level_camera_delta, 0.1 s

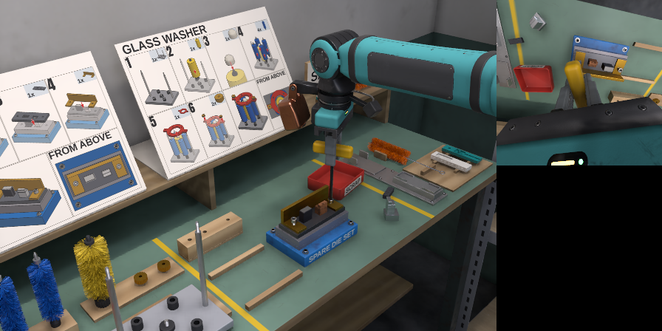R 158 564 1002, 0 100 1, -44 1 -90, 19. Camera 749, -2 50 87, 100 4 0

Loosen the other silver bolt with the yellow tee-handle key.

R500499501499437500481
